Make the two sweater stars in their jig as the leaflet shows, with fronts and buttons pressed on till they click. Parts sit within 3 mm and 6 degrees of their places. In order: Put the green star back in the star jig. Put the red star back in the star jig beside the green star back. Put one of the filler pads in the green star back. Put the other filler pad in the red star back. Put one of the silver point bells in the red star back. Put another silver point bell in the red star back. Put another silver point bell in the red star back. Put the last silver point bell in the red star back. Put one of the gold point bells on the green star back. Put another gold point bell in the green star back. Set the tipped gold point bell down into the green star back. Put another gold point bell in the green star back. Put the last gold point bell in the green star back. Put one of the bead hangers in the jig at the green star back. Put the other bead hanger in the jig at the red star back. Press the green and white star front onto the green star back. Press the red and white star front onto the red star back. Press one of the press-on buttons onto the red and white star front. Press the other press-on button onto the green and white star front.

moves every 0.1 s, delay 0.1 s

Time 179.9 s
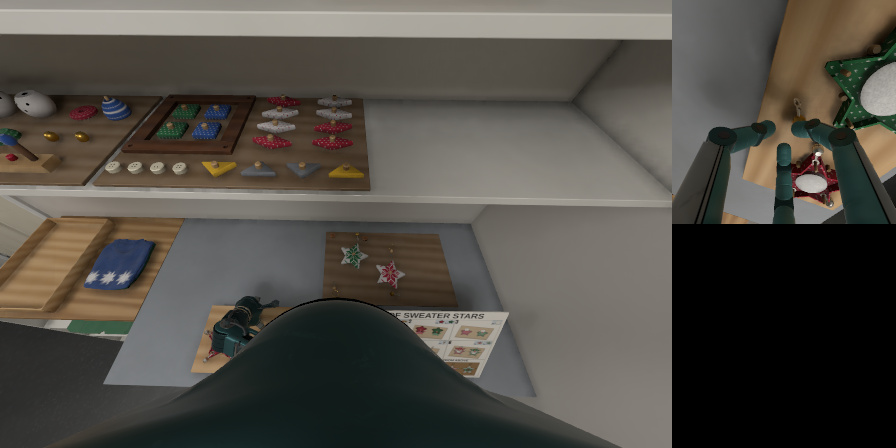C556 R423717296486598511478508403023t500480652i516509651m483510652e487647249

R503501495i503502502
R503501494
R503502495
R501500498
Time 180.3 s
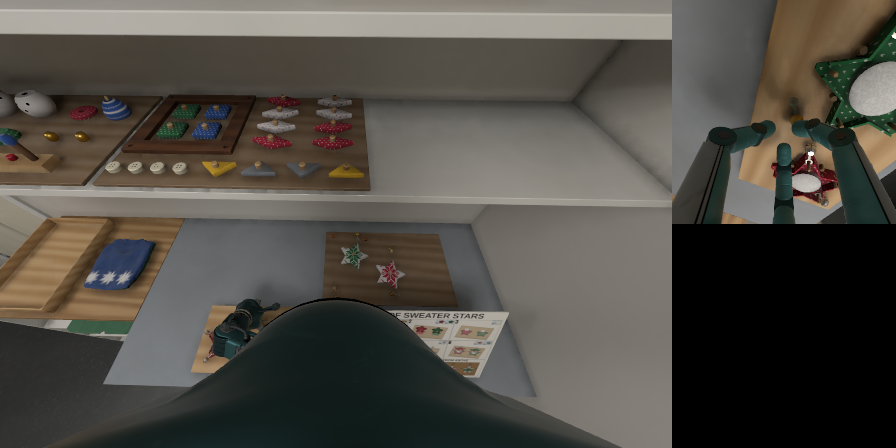C556 R424717294486598511478508403023t500480652i516509652m483510652e488647248

R500498500
R500494500i504502501
R501490499
R501488499i500500499
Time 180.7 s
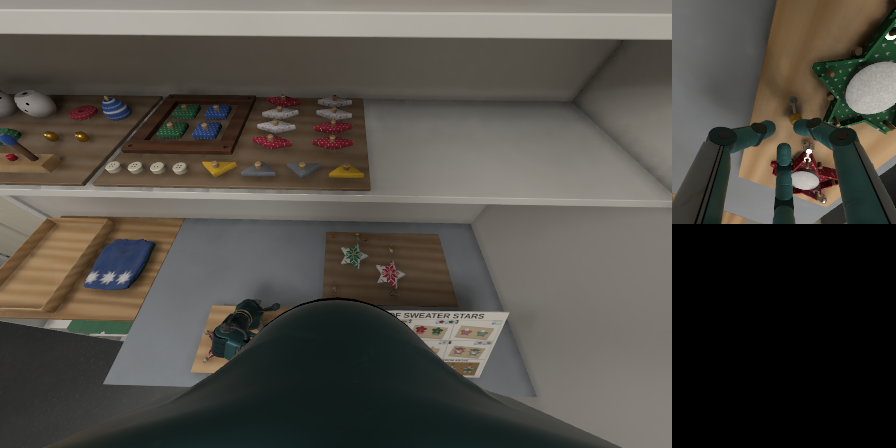C556 R424715294487598511478508403026t500480652i520511653m483510652e489647248

R500490500i498499499
R500494500
hold
hold
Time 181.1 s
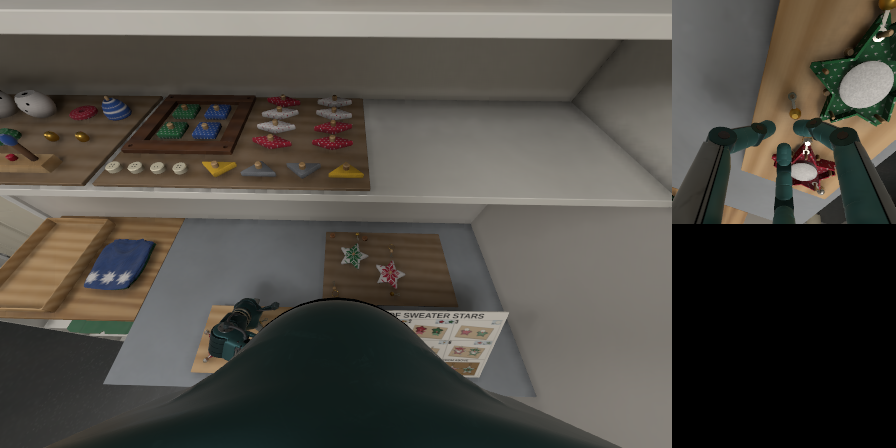C556 R424712293487598511478508403024t500480652i518511652m483510652e490647247

hold
R502500499498499498500
R505500497496498495500
R505503497496497494500
R503505498495498493500
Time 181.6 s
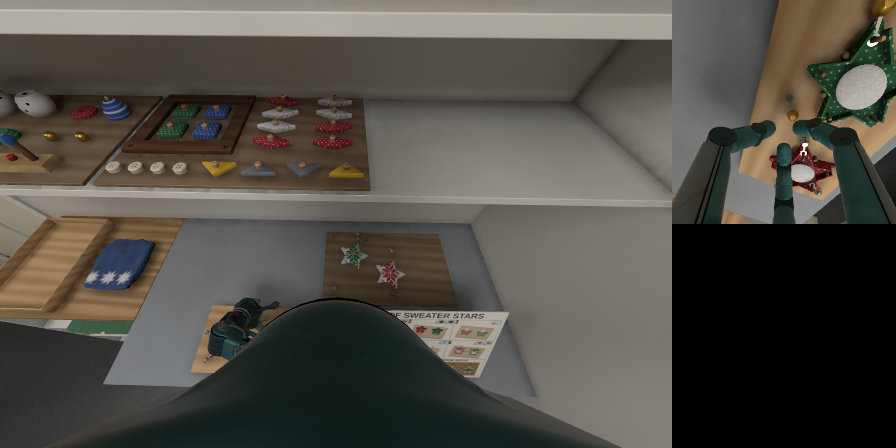C556 R426712292492599507481505402024t500480652i518510652m483510652e488647248

R502506499495498494500
R501506499496498495500
R501504500497499496500
R500502500
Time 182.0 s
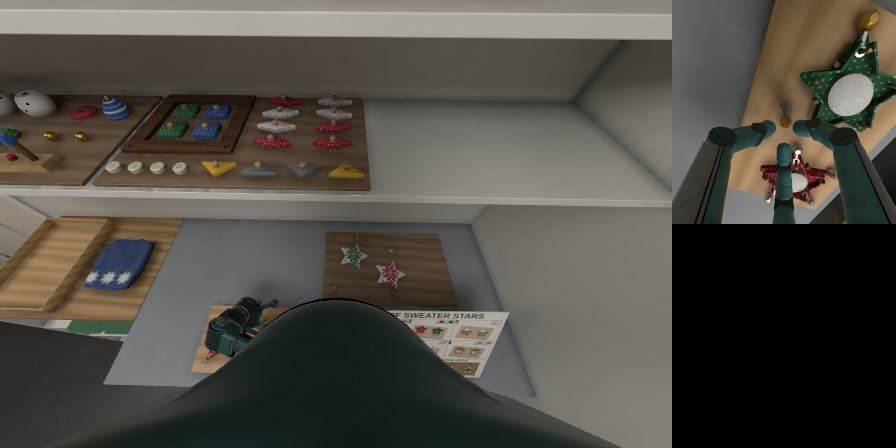C556 R427715292499600501483501401024t500480652i518510652m483510652e484646250

R500501500
hold
R500500500
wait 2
R501507500t500501500i499499500m501500500
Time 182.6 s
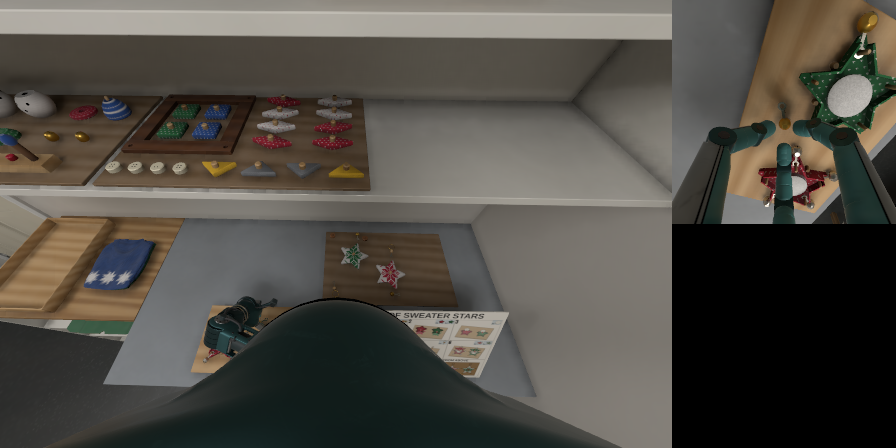C556 R427715292500600500483500401024t500480652i518510652m483510652e484646250

R501513500t500504499i494497498m505497498
R501514500500499500500t500501500i499500500m501500500
R501511500t500503499i496497498m504498498
R500508500t500499501i501501501m498501501
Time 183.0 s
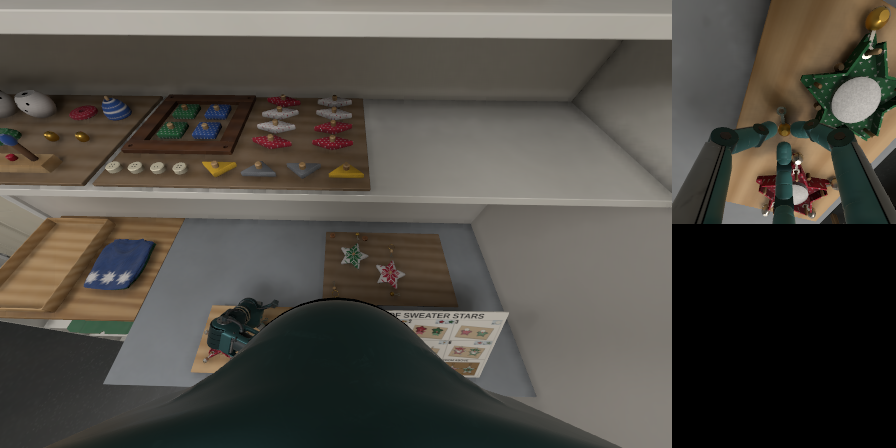C556 R427720292500600500484500401019t500482652i515509652m485509651e483646250

R500505500
hold
hold
Rt500503500i498499500m501499500
Rt500505500i496498500m503498500
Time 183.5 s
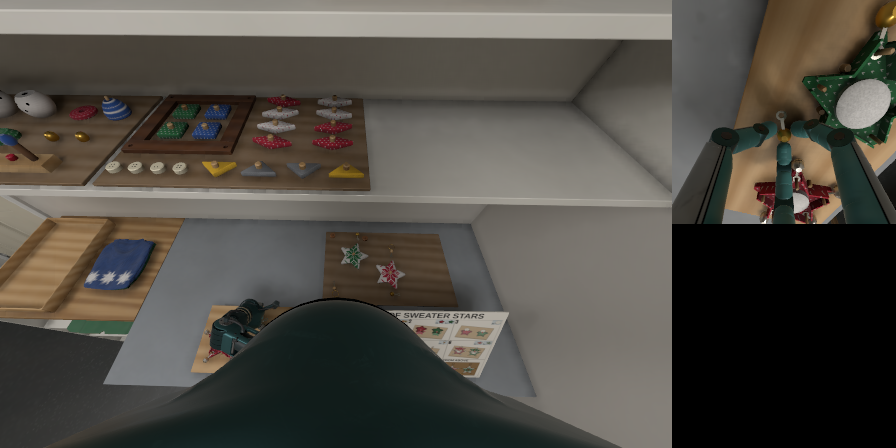C556 R427722292500600500484500401020t500482653i516509652m484509652e483646251

Rt500505500
Rt500506499i496498500m503498500
Rt500502499i499499500m501500500
Rt500504498i495497497m505497498
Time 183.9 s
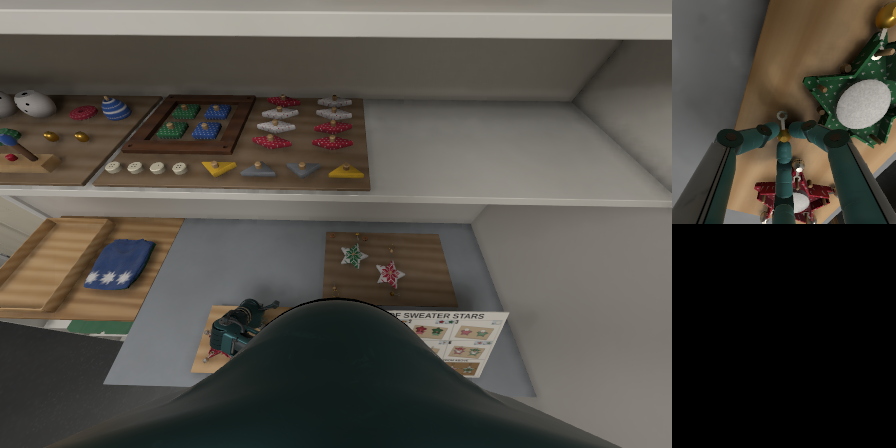C556 R427721292500600500484500401014t500485653i513508653m486508653e483646250

Rt500507496i491495495m509495495
Rt500509496i489494494m511494494
hold
R500497500
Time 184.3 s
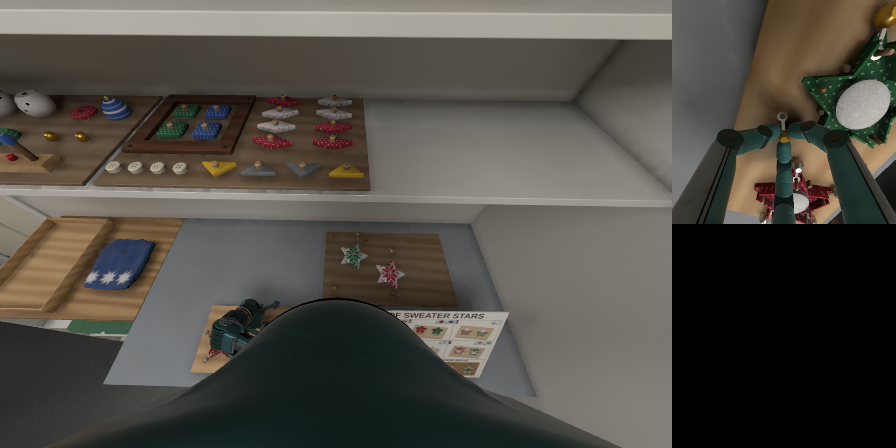C556 R427722292500600500484500401012t500486652i512507652m486508652e483646250

R500493500
R500489500
R500486500
R500487500
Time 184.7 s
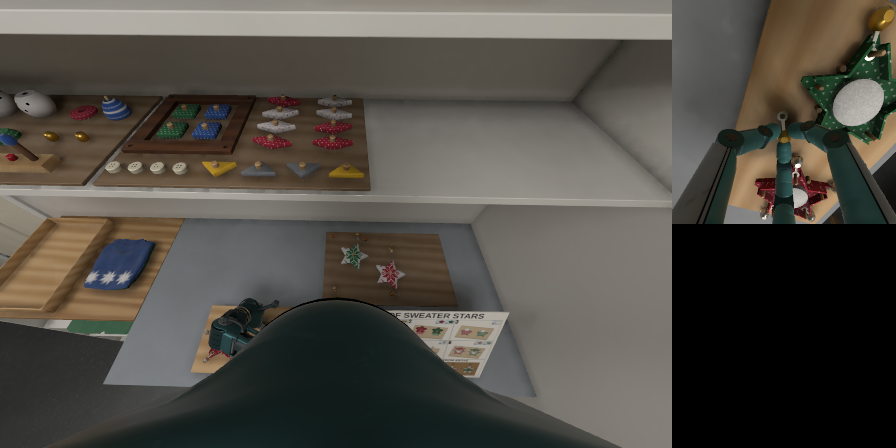C556 R427718292500600500484500401012t500486652i512507652m486508652e484646250

R500491500
R500496500
hold
hold
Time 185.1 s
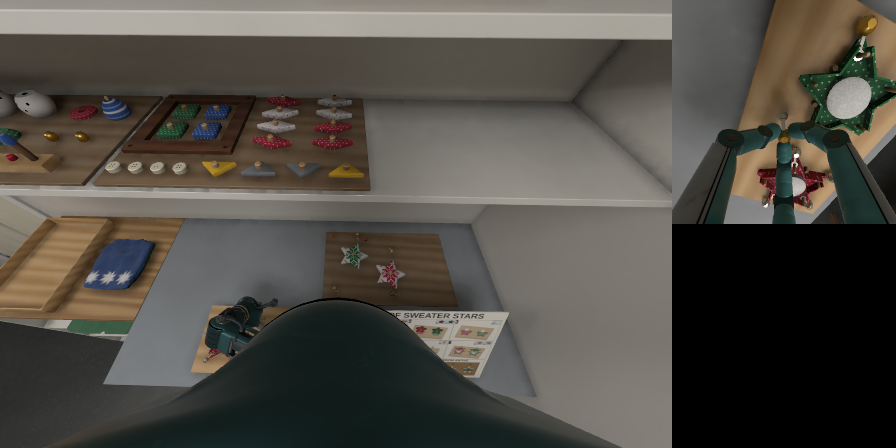C556 R427715292500600500484500401012t500486652i512507652m486508652e485646250

R500498499500502500500t500506497i491495495m509495495
R499496498500506500500i492496496m508496496
R499496494500515500500t500505497i492497496m507496496
R498496490500524500500t500505498i493497497m507497497
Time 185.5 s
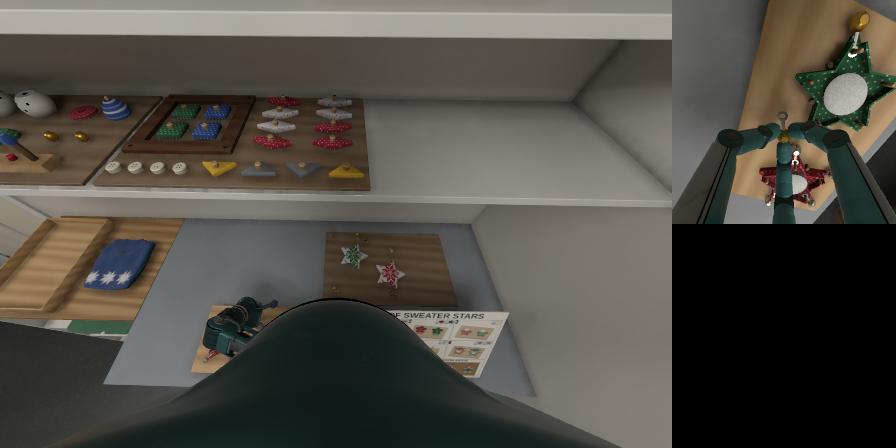C556 R427714291500600500473500404013t500486652i512507652m486508652e483646250

R498498487500532500500i493497497m507497497
R498500485500537499500t500504498i493497497m506497497
R498503486500535499500i493497497
R498505488500529500500i493497497
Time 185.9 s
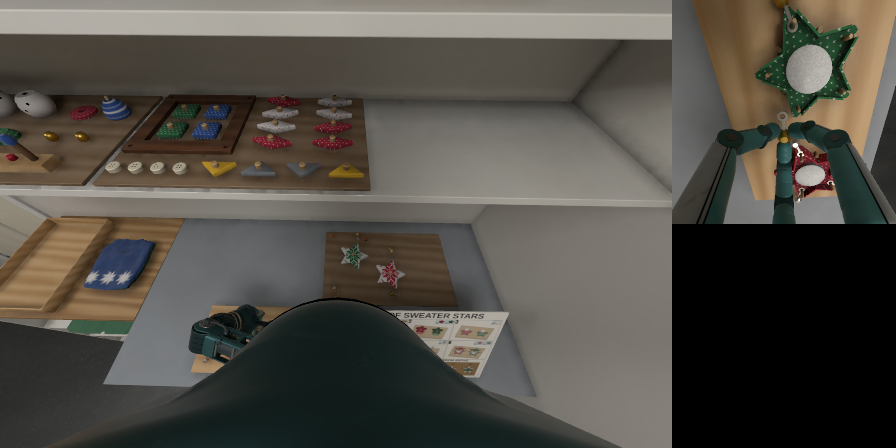C556 R426714284500600501427501432013t500486652i512507652m486508652e476644252

R499506493499517500500i494498497
R500506498499507500500i494498497
R500504500i494498497m506497497
Ri494498497m506497497
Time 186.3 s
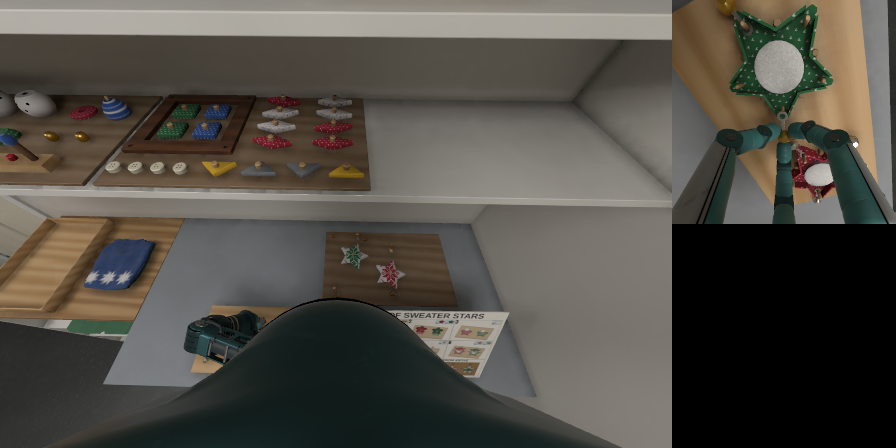C556 R426716283500600500420500441013t500486652i513507652m486508652e473643252

Ri494498497m506497497
Ri494498497m506497497
Ri493498497m506497497
Ri493498497m506497497
Rt500504499i493498497m506497497
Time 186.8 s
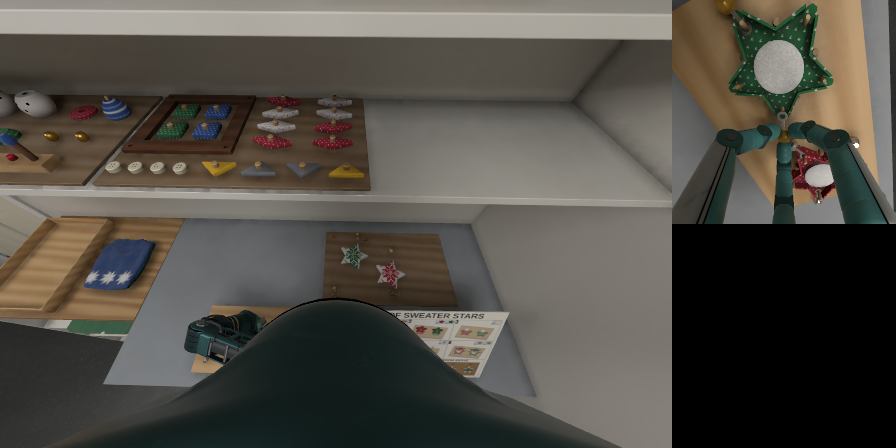C556 R426716283500600500420500440013t500486652i513507652m486508652e473643253

Ri493498497m506497497
Ri494498497m506497497
R500502500t500504498i494498497m506497497
R501503500i493498497m506497497
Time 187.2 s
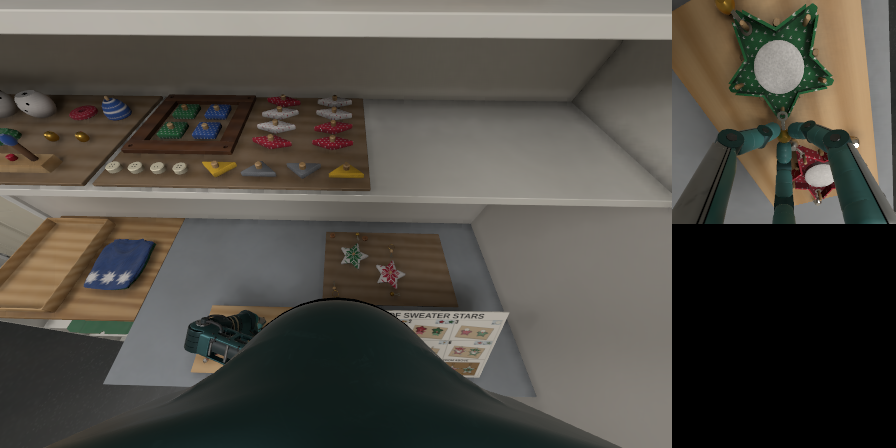C556 R426717283500600500420500440013t500486653i513507652m486508652e473643253

R501506500500499500500i493498497m506497497
R501509500i493498497m506497497
R500510500i493498497m506497497
R500508500i493498497m506497497
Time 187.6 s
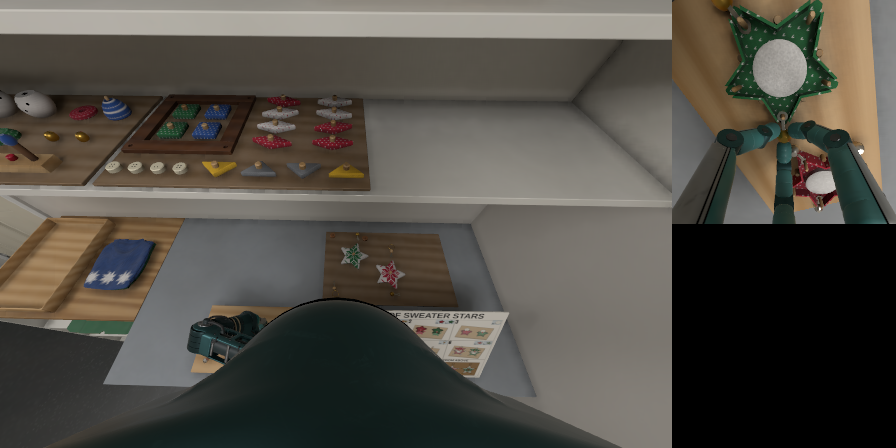C556 R426720283500600500420500440013t500486652i513507652m486508652e472643253

R500505500i493498497m506497497
R500503500i493498497
R500502500i493498497
Ri493498497m507497497
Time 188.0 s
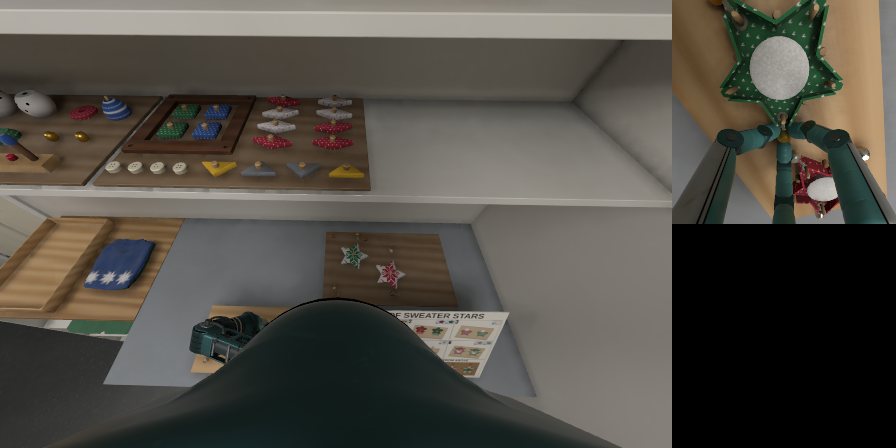C556 R426722283500600500420500440013t500486652i513507652m486508652e472643253

Ri493498497m507497497
Ri493498497m507497497
Rt500503499i495499498m505498498
Rt500501499i498500499m502499499
Rt500499500i501500500m499500500
Ri501501500m499501500
R500500500t500498500i502501500m498501500
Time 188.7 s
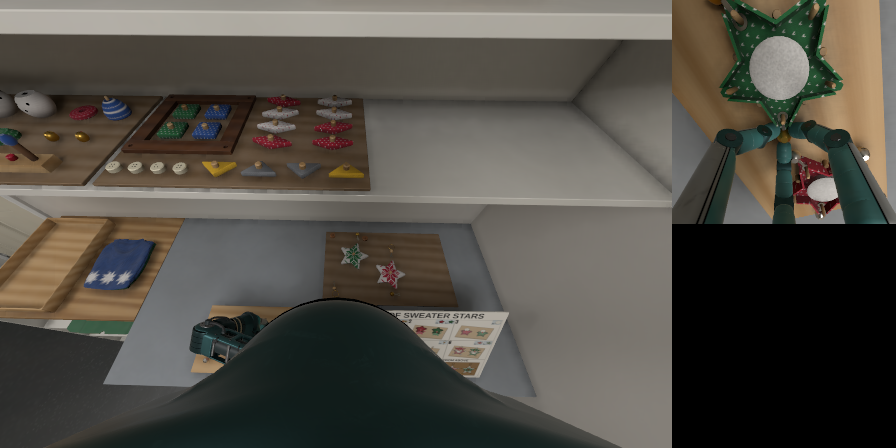C556 R426722283500600500420500440015t500485652i514508652m485509652e472643253

Rt500497500i502501500m498501500
Rt500496500i502501500m498501500
hold
hold
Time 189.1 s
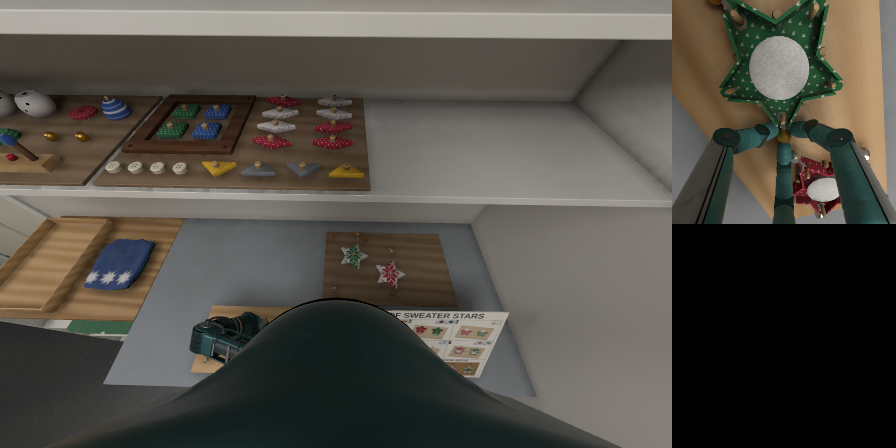C556 R426722283500600500420500440021t500481652i516509652m483510652e472643253

hold
hold
hold
R500499500
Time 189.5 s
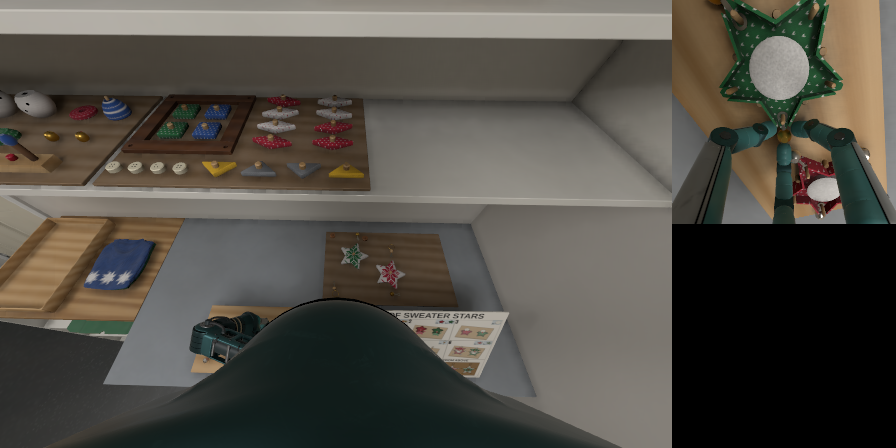C556 R426722283500600500420500440021t500481652i516509652m483510652e472643253

R500496500
R500492500t500499500
R501484500i501501500
R503476502501500501500
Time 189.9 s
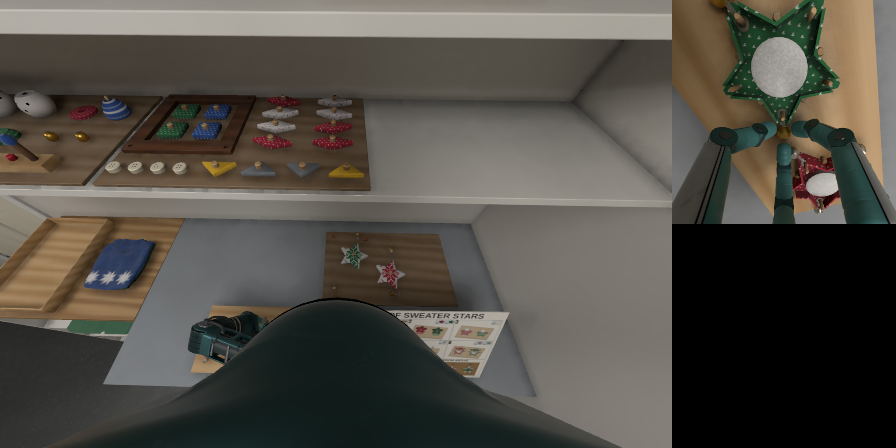C556 R426718283500600500420500440022t500480652i516509652m483510652e473643252

R514467508503501504500
R528462514504502507500
R543469521503504505500
R553480528501506501500
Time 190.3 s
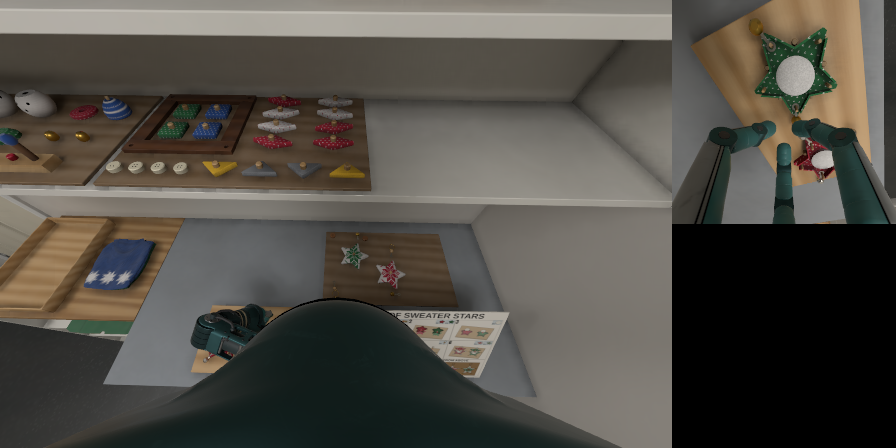C556 R437704289493600504419497442023t500480652i517510652m483510652e487647249

R556490531499509497500
R556496532497511495500
R557499531497513495500
R559501529497516496500
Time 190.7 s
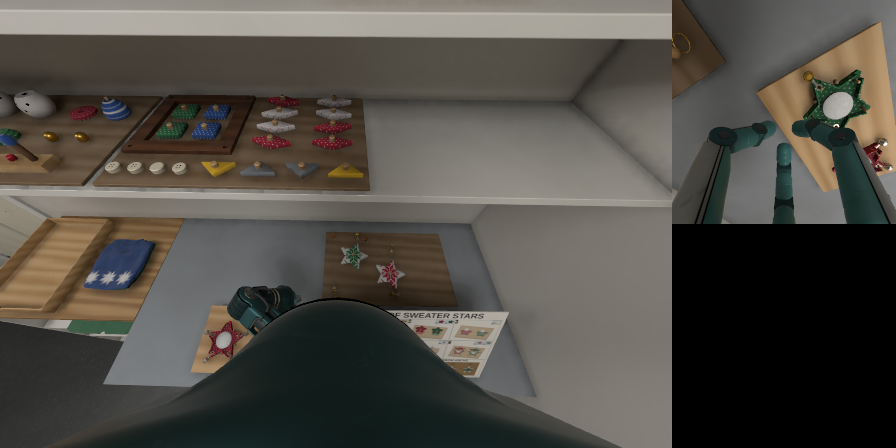C556 R465701303498600501409498458023t500480652i517510652m483510652e495647248

R561501526499519497500
R562500524500521498500
R563500521500523499500
R562500518501524499500
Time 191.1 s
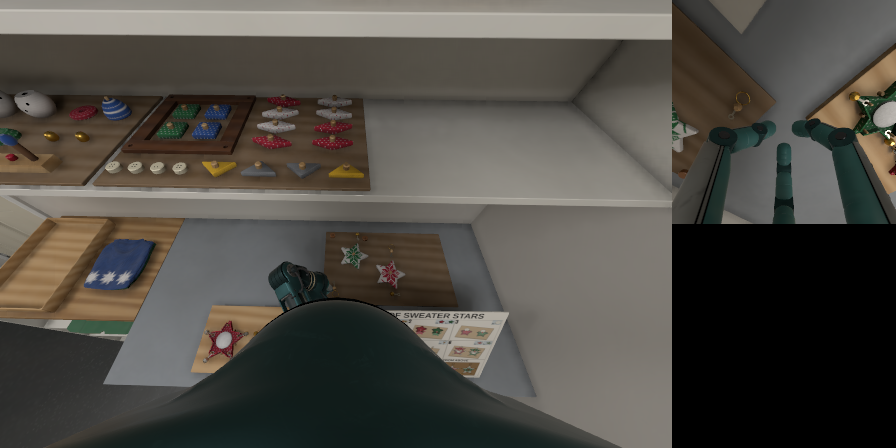C556 R490701312499600499401499489023t500480652i517510652m483510652e496647248

R562501515501526498500
R563501513500528498500
R565500510500529499500
R565500507500530499500
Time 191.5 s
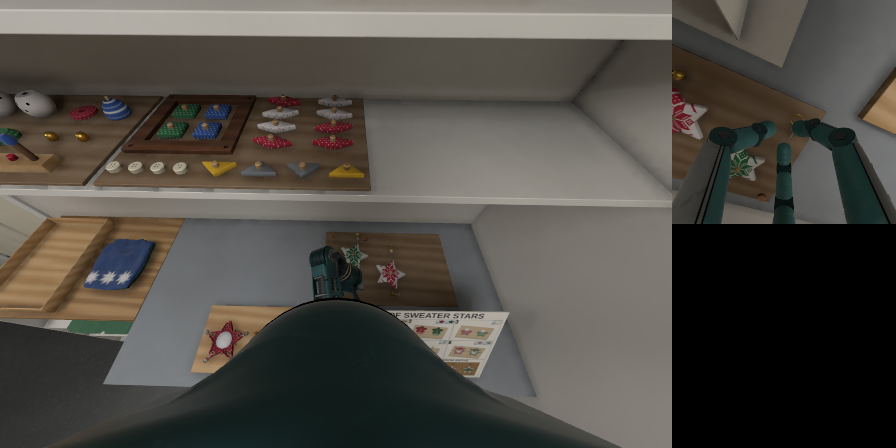C556 R514701317499600500403499524023t500480652i517510652m483510652e498647255

R565503505500530499500
R564506504500530498500
R562512504500528498500
R556518504500526499500
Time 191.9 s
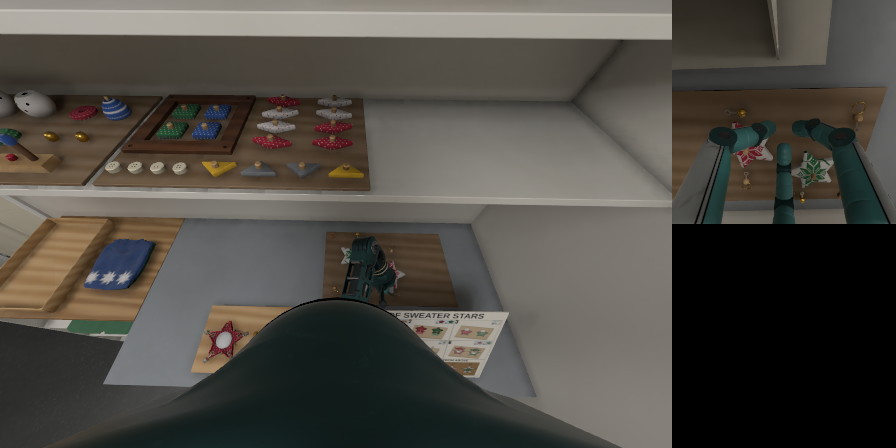C556 R541704318499600500422499562023t500480652i517510652m483510652e506644267

R543524503500522499500
R529527502500517499500
R516523501500512499500
R507517501500508499500
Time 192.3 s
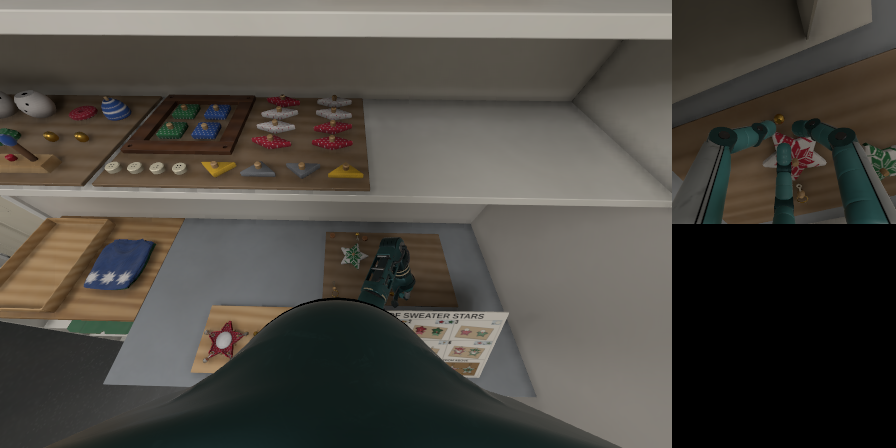C556 R555715319499600500442500581023t500480652i517510652m483510652e515639276

R502510500
R500504500500502499500
R500501501
hold
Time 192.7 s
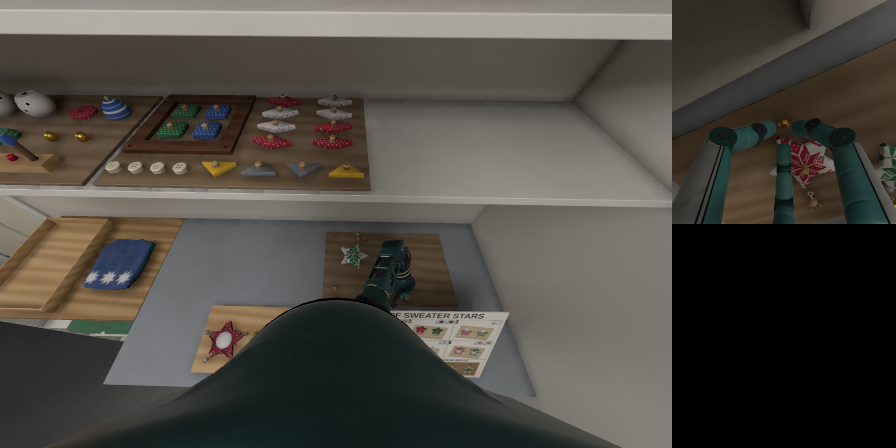C556 R555717319500600500444500583023t500480652i517510652m483510652e516638278

hold
hold
R500507499t500501499i498499499m502499499
R499514498t500505498i494496497m506496497
R499515498501500501500t500501500i499499500m501499500
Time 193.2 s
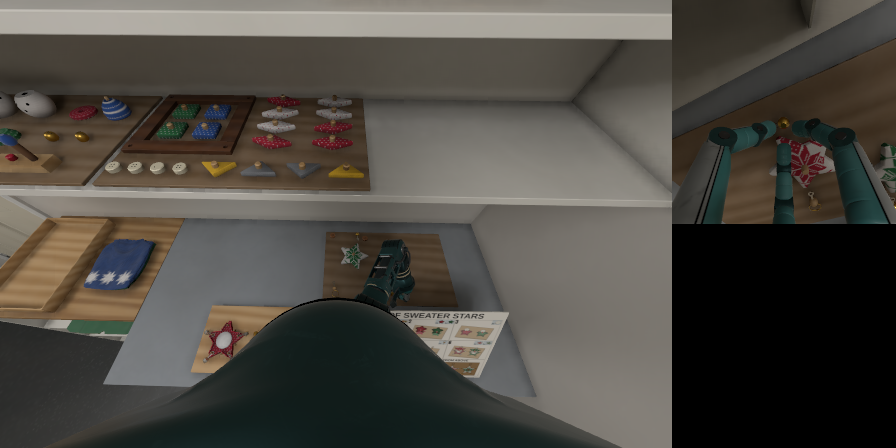C556 R555719319500600500444500583021t500481652i516509652m484509652e516638279

R500512499t500503499i496498498m504498498
R500509500500500500500t500505498i493496497m506496497
R500506500t500498501i502501501m498501501
Ri505503503m496503503
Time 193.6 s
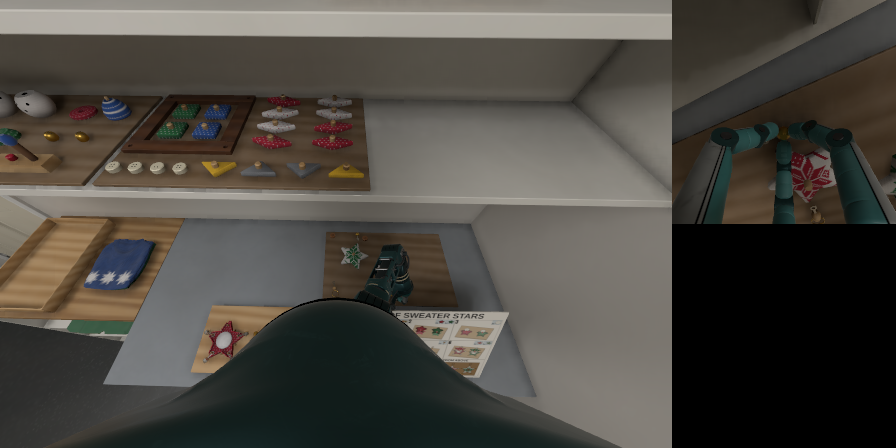C556 R555724319500600500444500583012t500484650i512507650m488507650e517637281

Rt500496502i506503503m494503503
Rm497502502
Ri501500500m499500500
Rt500502500i498499500m502499500
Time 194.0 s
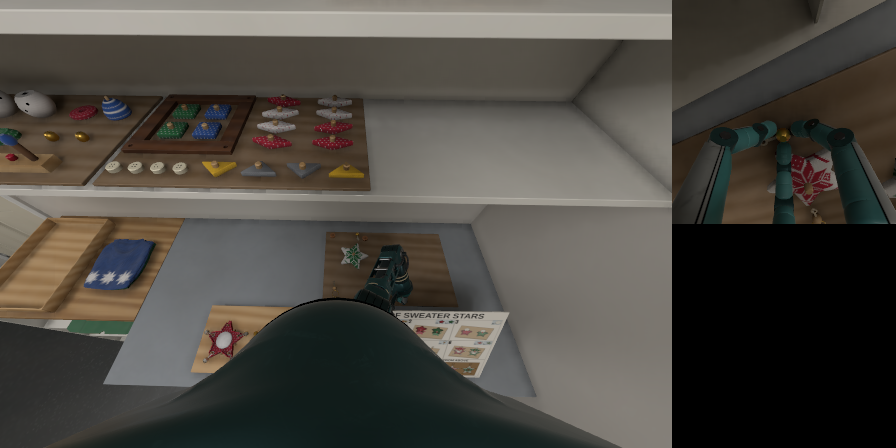C556 R555724318500600500444500583022t500481652i517510653m483510653e517637281

Rt500505500i496497500m505497500
hold
Rt500505500i496497500m505497500
Rt500501499i498499499m502499499
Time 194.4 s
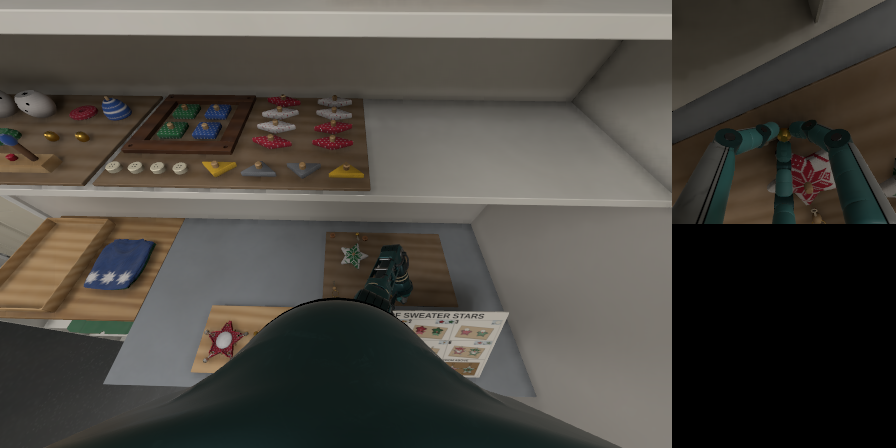C556 R555724318500600500444500583015t500485653i514508653m487508653e517637281

Rt500504497i494496496m506496496
Rt500507496i490494494m510494494
Rt500509496i489494494m511493494
R500499501
R500496501t500507497
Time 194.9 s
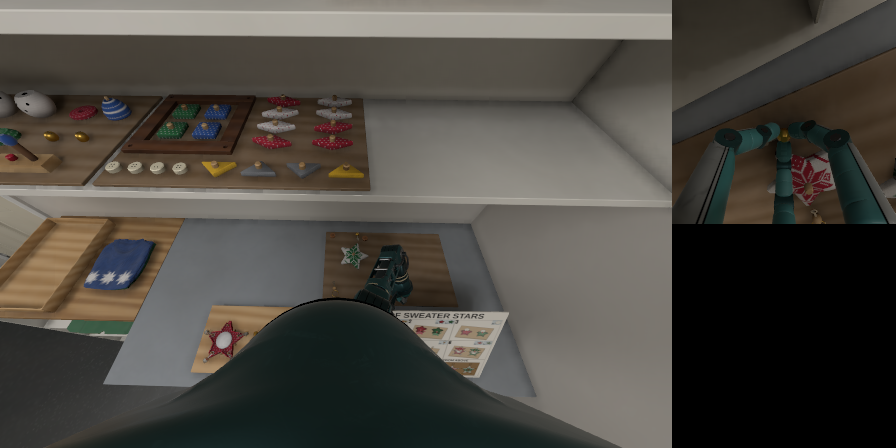C556 R555724318500600500444500583012t500486652i513507652m487507652e517637281

R500492500
R500488499
R500485500
R500487500
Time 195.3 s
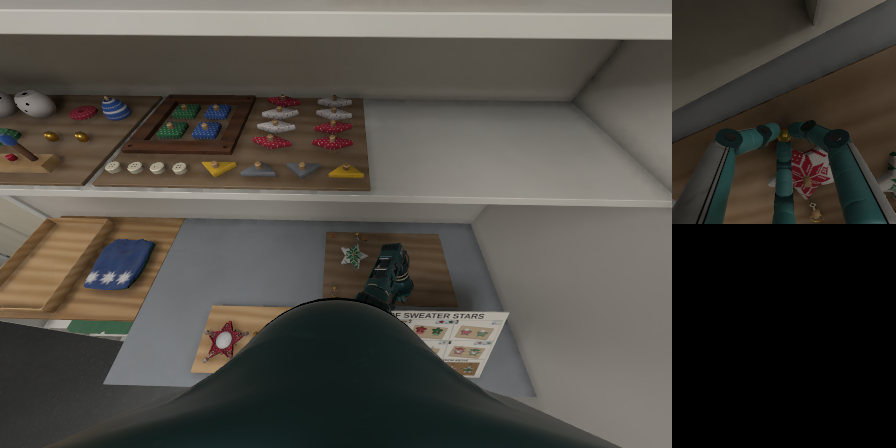C556 R555719318500600500444500583012t500486652i513507652m488507652e516638278

R500491500
R500495500
hold
hold
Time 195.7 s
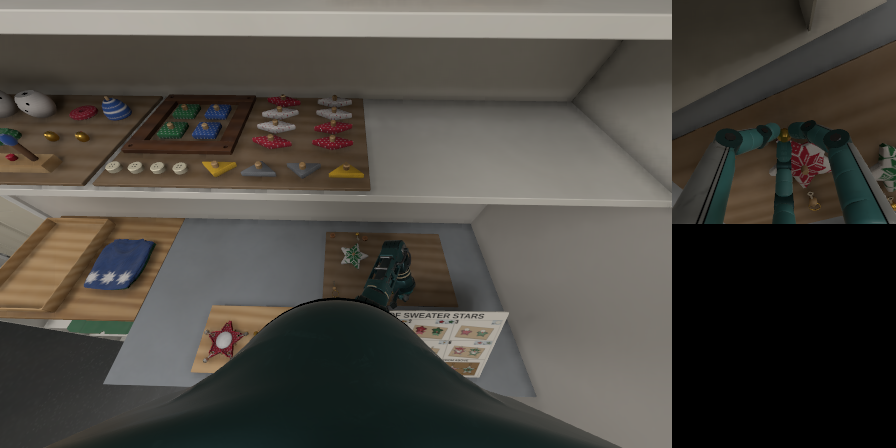C556 R555717318500600500444500583012t500486652i513507652m488507652e516639277

hold
R500497500500499500500t500506497i491495495m509495495
R498492500500497500500t500505498i492495496
R493482499500493500500i493496496m508496496
R485473499500489500500m507496496
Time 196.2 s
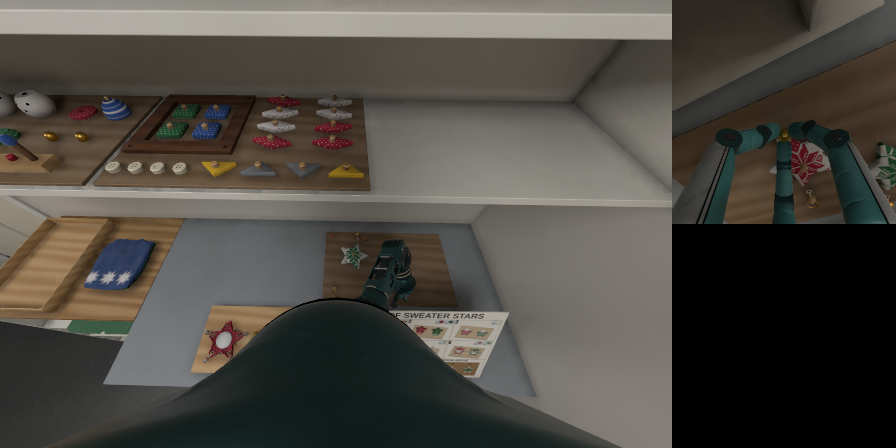C556 R554714318500600500441500581013t500485652i513507652m487507652e514640275

R468471499500483500500t500504498i494496497
R451474499500477500500m507496497
R440481499500473500500
R436489498500471500500m506496497
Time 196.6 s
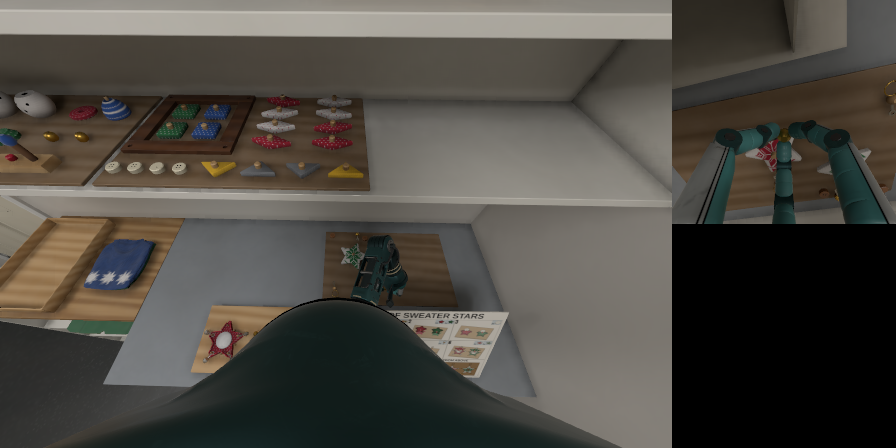C556 R539703318500600501421500562013t500485652i513508652m487507652e503645264

R435496497500469500500
R436499495499468501500
R437500490499466501500i494497497
R438501485500465501500
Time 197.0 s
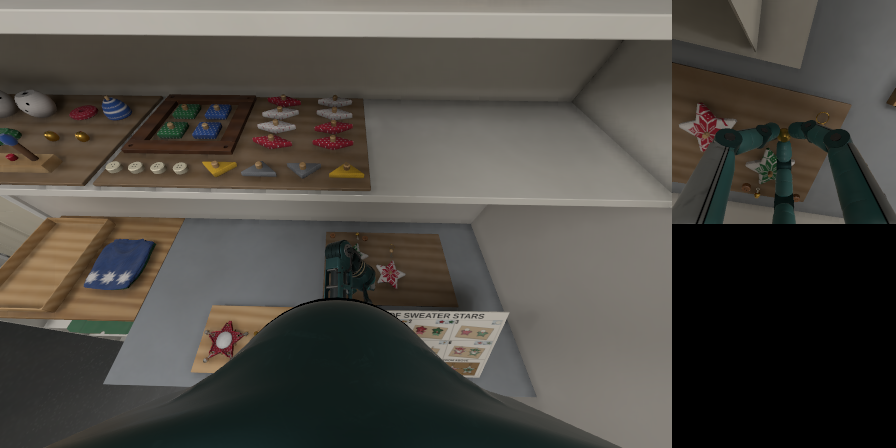C556 R512700317501600500402501520013t500485652i513508652m487507652e497647253

R441501477500466501500
R444501470500466501500
R449501462500465502500
R454501457499466502500
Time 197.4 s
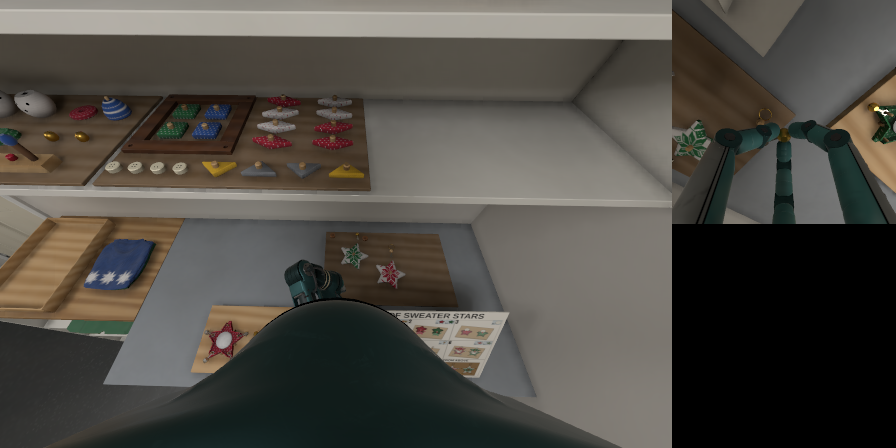C556 R485701304501600501407501464013t500485652i513508652m487507652e501647240

R459501452499467501500
R463501449499468501500
R466503447499469501500
R468506446499470501500
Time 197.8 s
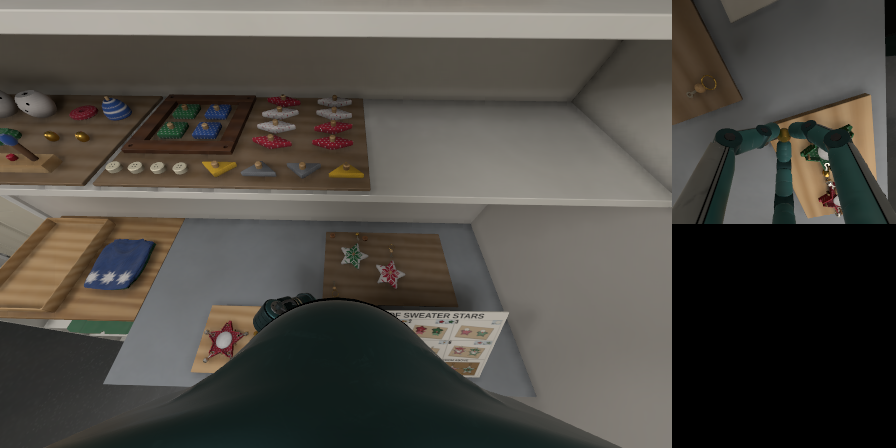C556 R470701286502600501429502429013t500485652i513508652m487507652e512646236

R470513448499473502500
R473520452498476501500
R479528463498480501500
R486531476498484501500
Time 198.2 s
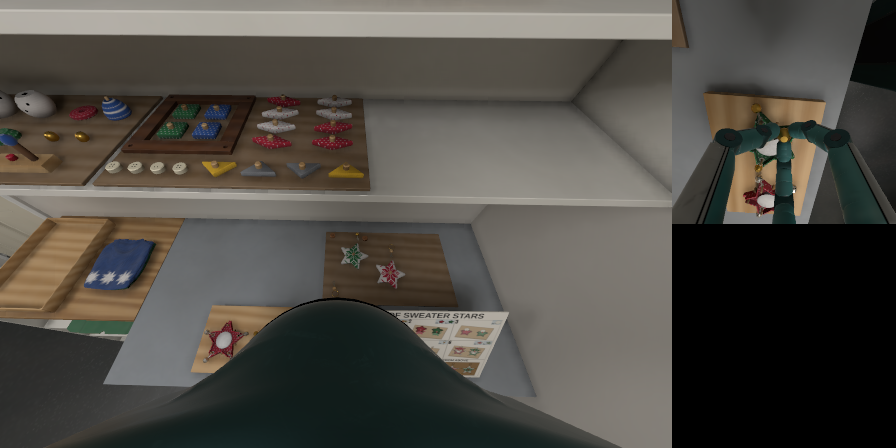C556 R457707265501600501461501408013t500485652i513508652m487507652e515646243

R493525488499490501500
R497515495
R499507499
hold
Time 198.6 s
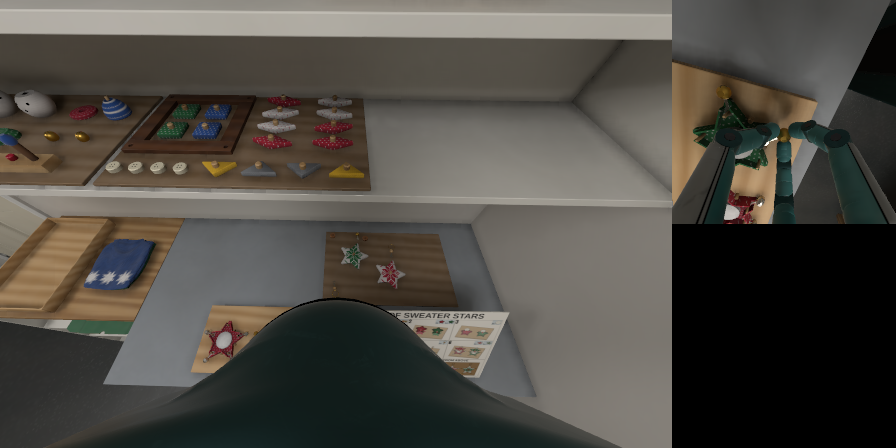C556 R455716261500600501472501404013t500485652i513508652m487507652e515646245

R500500500499500500500
R500500500
hold
hold
